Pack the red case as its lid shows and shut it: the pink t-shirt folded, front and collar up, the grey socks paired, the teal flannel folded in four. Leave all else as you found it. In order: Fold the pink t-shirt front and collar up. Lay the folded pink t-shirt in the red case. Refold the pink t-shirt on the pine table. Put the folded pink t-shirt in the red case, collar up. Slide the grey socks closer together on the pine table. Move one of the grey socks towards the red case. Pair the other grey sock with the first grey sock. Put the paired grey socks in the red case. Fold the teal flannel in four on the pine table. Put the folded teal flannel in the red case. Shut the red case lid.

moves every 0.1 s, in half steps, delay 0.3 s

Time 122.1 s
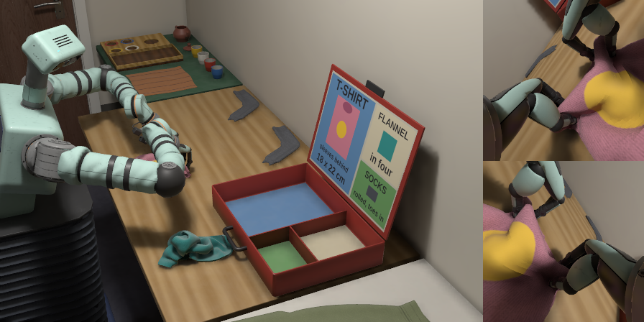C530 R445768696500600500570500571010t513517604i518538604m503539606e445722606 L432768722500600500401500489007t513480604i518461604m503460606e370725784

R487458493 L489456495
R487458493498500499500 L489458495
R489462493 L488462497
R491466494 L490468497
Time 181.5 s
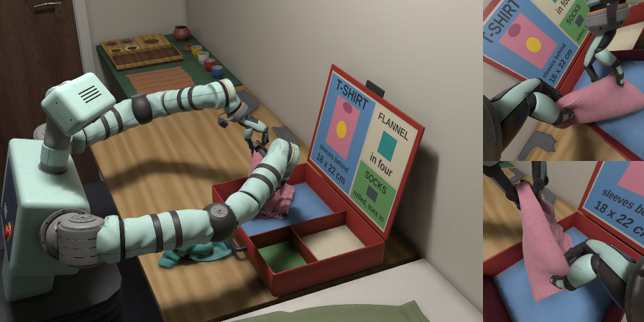C530 R512750636446582515567532568016t513523605i518552606m504551606e479718552 L505732660500600500400500496003t513470605i517454606m502455606e417710689

Rt499505500i500492499m500494500
Rt500506500i500491498m500494500
Rt500507500m500493499
Rt500510497i499493497m500495497
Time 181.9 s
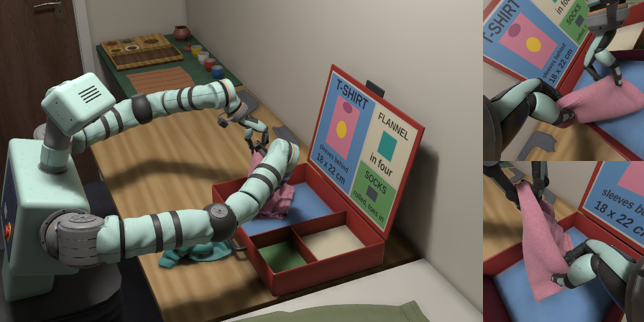C530 R512750636446582515567532568007t513526605i518546606m504545606e479718552 L505732660500600500400500496003t514470605i518454606m504455606e417710689

Rt502526489i497483492m500490494
Rt505539479i495474485m501486491
R499492496500500494500t506541475i495471482m502484490 L499494498501500498500
R502488494500498485500t506541476 L501492496501500496500
R504480493499498479500 L503488497502500494500
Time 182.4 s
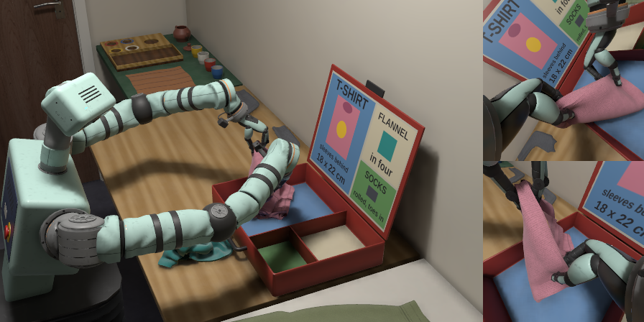C530 R512750636446582515567532568003t512528605i518543606m502543606e479718552 L505732660500600500400500496003t514470605i518454606m503455606e417710689

R507474489500498477500e506482485 L505486495502502492500
R511466488500498475500 L508484494503502490500
R516462488499498471500 L510482492503502490500
R518460486499498471500 L514480493503502490500
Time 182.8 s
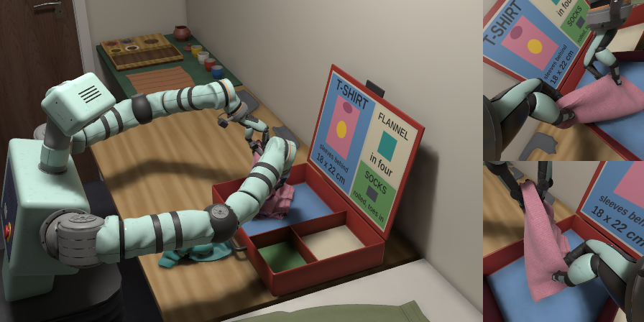C530 R514748635456588514569524568002t512528605i518542606m503543606e480715548 L506731660503600501400503496003t514470605i518454606m503455606e417710689

R521456485499500471500 L516480494503502490500
R521456485498498468500 L514478493503502490500
R522456485498498467500 L516476494503502490500
R522454487498498467500 L516476494503502488500
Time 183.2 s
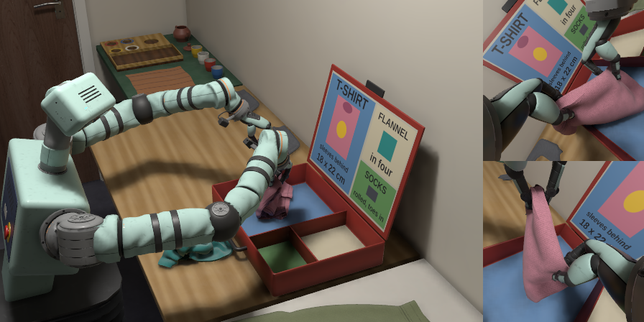C530 R518740632475596513572509569002t512528605i518543606m503543606e482710544 L510727659510599502401510498003t514470605i518454606m503455606e418710687

R521456489498498468500 L516476494503502488500
R521460491499498471500 L516478496503502490500
R519460492499498471500 L517478496504502491500
R520460495502500476500 L519476499505500489500
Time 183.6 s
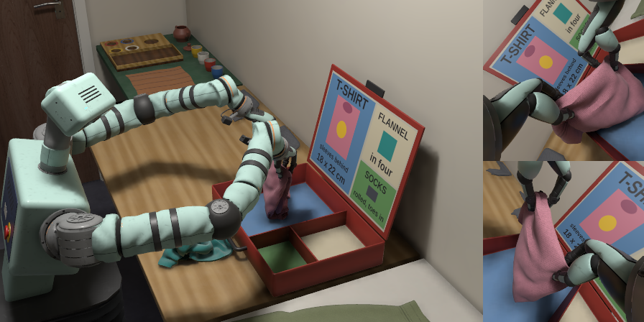C530 R525731630500599512571492570002t513529605i518543606m503543606e482706540 L514723657518598504402518500002t514470604i518454606m503455606e420709685

R523460498505500483500 L521474499503500488500
R525460498506500485500 L523472500505500489500
R527458501508500486500 L526472503505500487500
R529456501506500485500 L528472503505500487500
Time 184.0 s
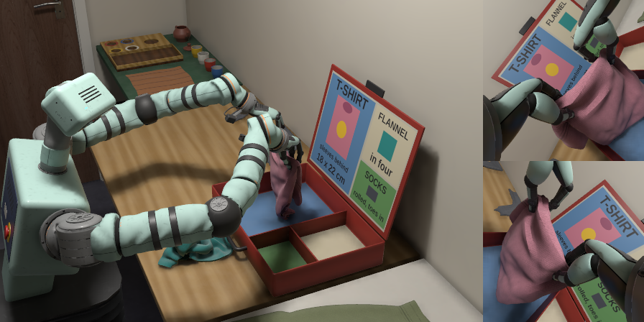C530 R531723629519597512568478570002t513529605i518543606m503543606e482704539 L519718657525597507403525502002t514469604i518454606m503455606e422708683

R529458501506500485500 L528470503505500487500
R524464502505500487500 L524472502505500489500t505461477
R520468501505500487500 L520476503505500489500
R512474501505500487500 L514482502505500489500i498528484
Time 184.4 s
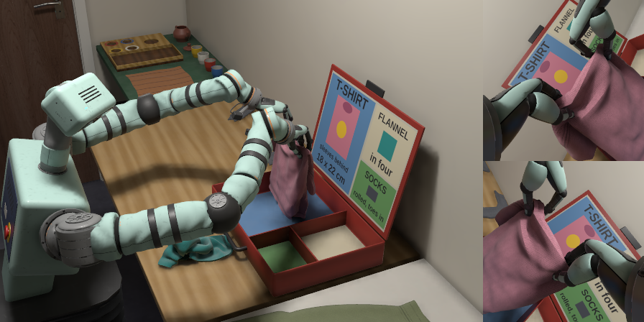C530 R538714629529594516565468569002t512529605i519543606m503543607e481701541 L526713658533594510406533503002t514469604i518454606m503455606e425706679

R506484500504500491500 L508488500504500493500
R502492499503500495500 L502492501501500496500
hold
L496498499501500498500
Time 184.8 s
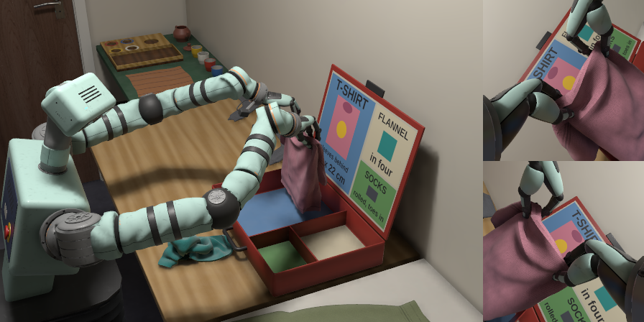C530 R542708630537591520561460568002t512528605i518543606m503543606e481701541 L531709659540591513408540504002t514469605i518453606m503455606e427705676

L496496499
hold
hold
hold
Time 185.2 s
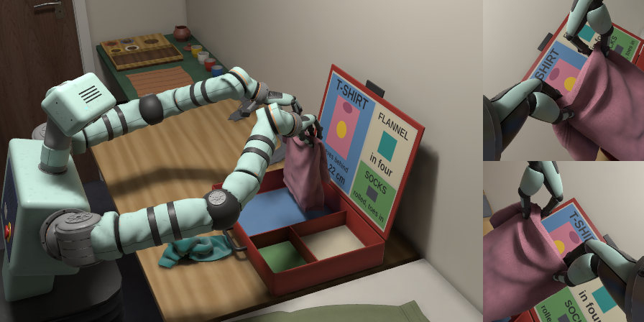C530 R543708630538590521561458567002t512528605i518542606m503543606e481701541 L531708659541590513409541505002t514469605i518453606m503455606e426705676

R496496499
Ri495472483
hold
hold
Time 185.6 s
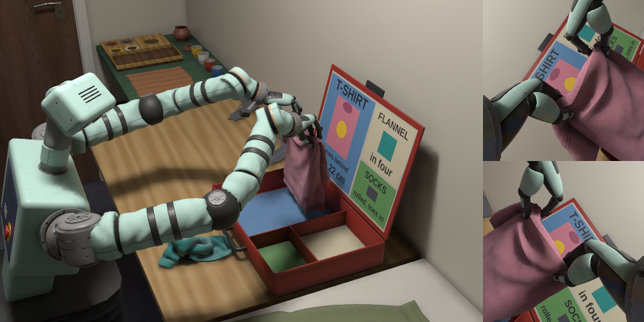C530 R543708630538590521561458567002t512528605i518542605m503543606e481701541 L531708659541590513409541504002t514469605i518453606m503455606e426705676

Rt507542476
Ri495473483m502483490
hold
hold
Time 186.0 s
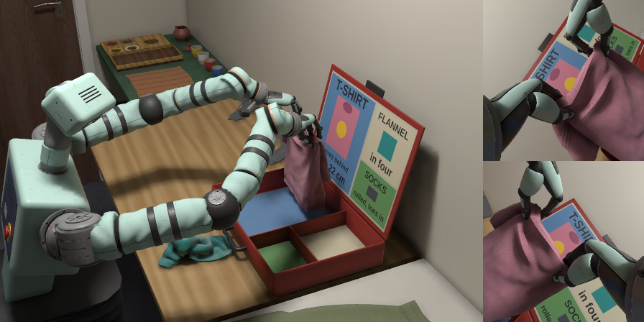C530 R543708630538590521561458567002t511528605i518541605m503543606e481701541 L531708659541590513409541504002t514469605i518453606m503455606e426705676

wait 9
R502496499 L502498499
R511498499 L510498501
R521498499 L518498501501500498500
R527498499501500498500 L525498498
R527498499 L529498499
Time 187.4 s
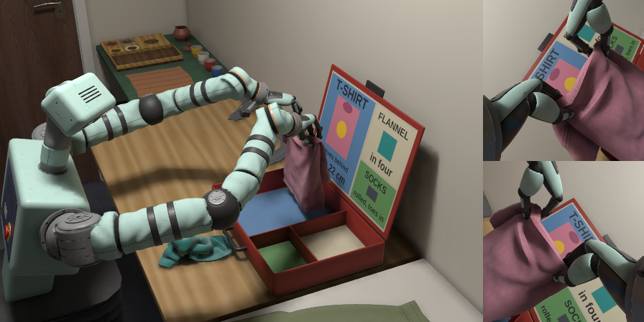C530 R544708630538590521561458567002t511528605i518541605m503543606e481701542 L532708659541590513409541504002t514469605i518453606m503455606e427705675

R527498499 L527498499
R521498499501500498500 L519498499503498497500
R513500499501502496500 L511500499
R502504499 L502502499
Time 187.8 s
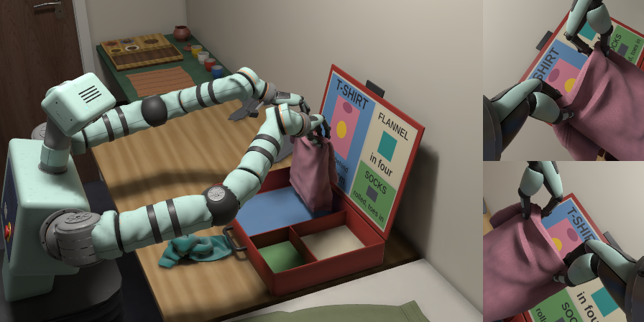C530 R551708630539590521561458568002t511528605i518541605m503543606e480701547 L539709659541590513409541505002t514469605i518453606m503455606e431702667

R495508497501500498500 L496506499501500498500
R491512496 L490514497501500496500
R489518495501500498500 L488518497
R487520495 L486520496
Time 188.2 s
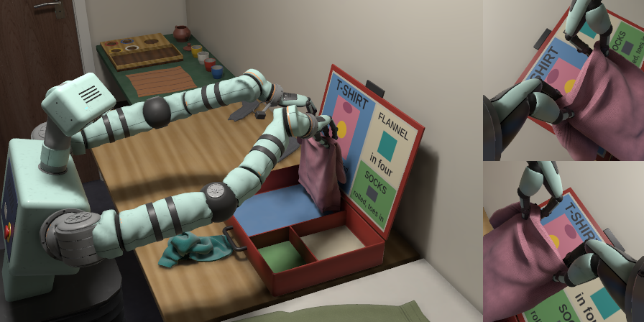C530 R554710630540589521561457567002t511528605i518541605m503543606e480702548 L542710659542589514409542504002t514469605i518453606m503455606e432703665

R485518494 L483520494
R479516493e505508483 L479516493
R474512489 L473514491
R468512488499498502500 L468510488499500502500e488510522
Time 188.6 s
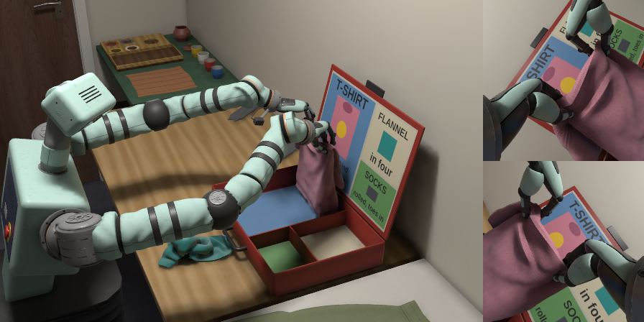C530 R552714629541589521560456567002t511528605i518541605m503543606e481705544 L540714659544589514410543504002t514469605i518453606m503455606e430707670

R465512485499498504500 L464512487499500504500
R461512484499500504500 L461512484497500503500
R460514486499500504500 L462514486497500503500
R466516487499500504500 L464516487
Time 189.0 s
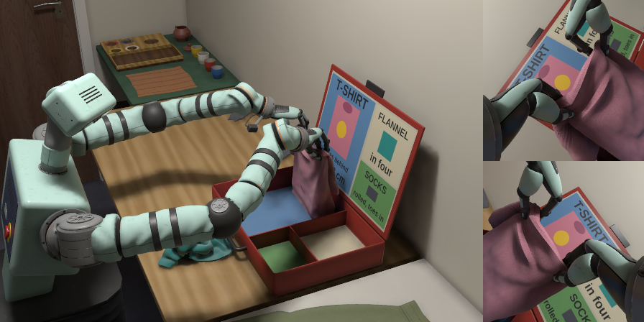C530 R547718627541589521560456567002t511528605i518541605m503543606e483706536 L535718656543589514410543504002t514469605i518453606m503455606e427710676

R469520486497500503500 L466520487499500504500
R468522488 L468522488
R468522488499500504500 L470524488
R468524488 L469524486499500502500
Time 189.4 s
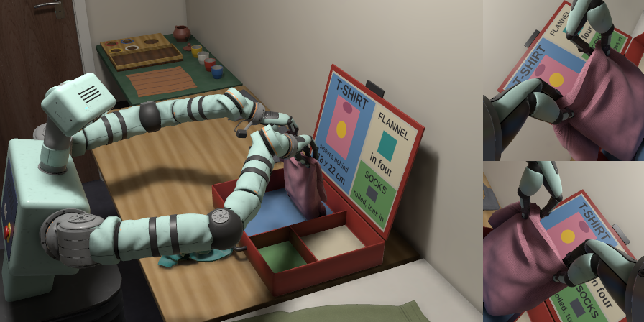C530 R539722624539590521561458567002t511528605i518541605m503543606e483709530 L527722653542590513409541504002t514469605i518453606m503455606e424714681

R469528486 L468526488499500504500
R469528486499498502500 L468528488
R468528488497498505500 L468528488499500504500
R468528488496500509500 L468528488496500507500
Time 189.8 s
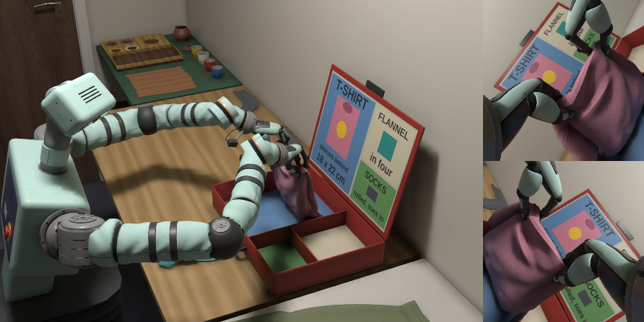C530 R532728621537591520562460567002t511528605i518541605m503543606e483712525 L521728650540591513408540503002t514469605i518453606m503455606e421718684

R466530487495500511500 L468528488495500511500
R466530487495500513500 L466532487494500515500
R467530485494500515500 L465532485494500515500
R467532485494500515500 L464532487495500513500t505461476
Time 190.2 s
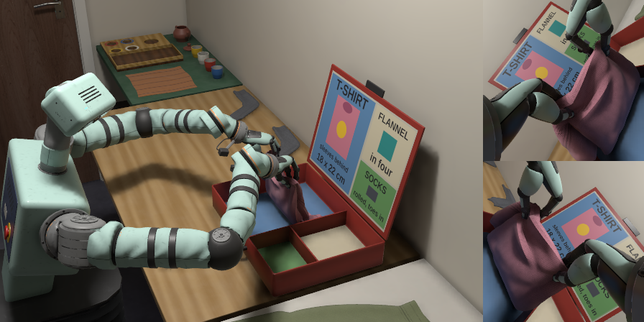C530 R526736619533593518564464568002t511527605i518541605m503543606e483715521 L514735648536593511407536503002t514469605i518453606m503455606e418722687

R466530487495500513500 L466530487495500513500e492504506
R466528487495500513500 L468528488494500515500
R468526488492498514500 L470526488494500515500
R470524488492498514500 L470522488494500515500
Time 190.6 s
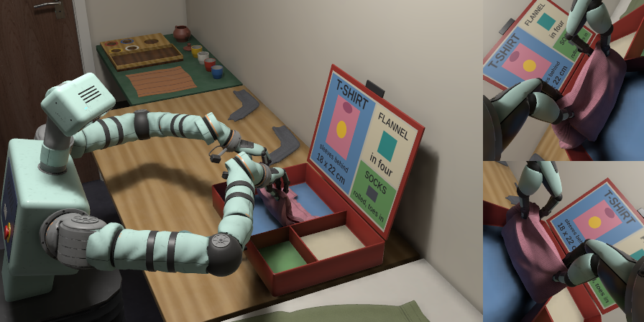C530 R518743615523596514567473569002t511527605i518541605m503543606e482716519 L506743644526596507404526501002t514469605i518453606m503455606e416724689

R470520488494500515500 L470520488494500515500
R470516488494500515500t507543475 L470518488495500513500
R471514486495500513500 L470516488495500513500
R472514487495500513500 L472514489494500515500
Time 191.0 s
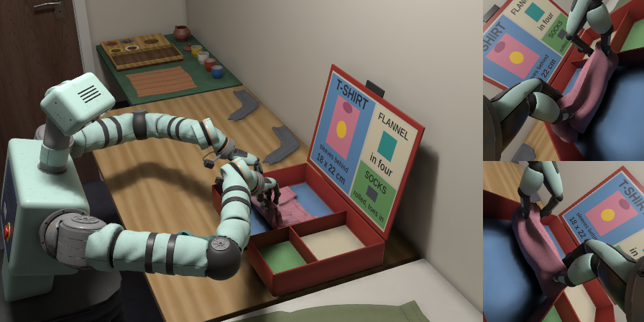C530 R512750613513599510569484571002t511527605i518541605m503543606e482717518 L500750642516599502401516500002t514469605i518454606m503455606e415725690

R475514492494500515500 L476514490494500515500
R483514494494500515500 L483514494495500513500
R489514495495500513500 L488514497495500513500
R494516498 L494516498
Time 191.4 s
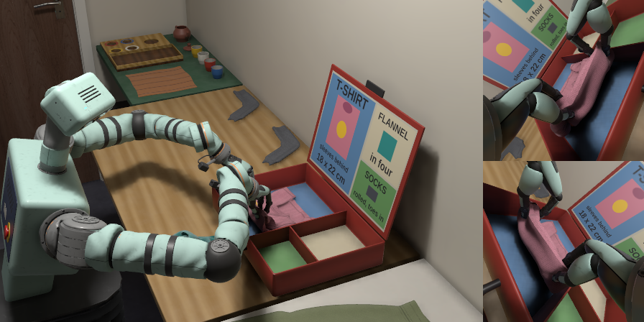C530 R505754610503600506570494571002t511527605i518540605m503542606e482717516 L493754639505600498400505500002t514469605i518454606m503455606e414725690

R498518499 L500518500499500504500
R500516500 L502516501
R502510501 L500510500
R500504500 L498504499
